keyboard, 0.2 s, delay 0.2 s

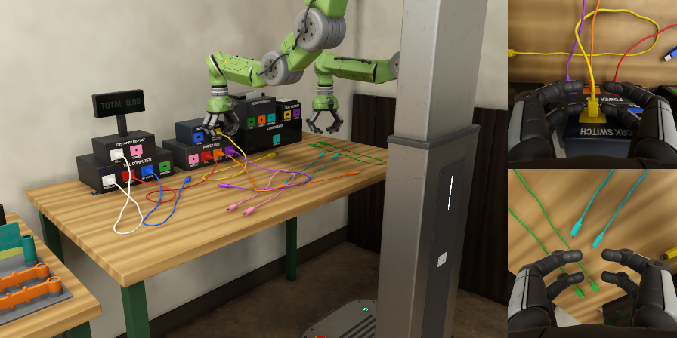R 257 390 1618, 1 100 0, -99 1 -14, 24, tips 18 -20 130, 18 20 130, -18 20 130, -18 -20 130. L -122 371 1519, 1 100 1, -76 1 -65, 25, tips 18 21 131, 18 -20 130, -18 -20 130, -18 20 130. Base. Camera 477, -1 31 95, 100 2 0

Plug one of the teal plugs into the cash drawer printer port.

R> a8 f17 s12 e8 L> d3 r13 s8 z2 index 0 1 0
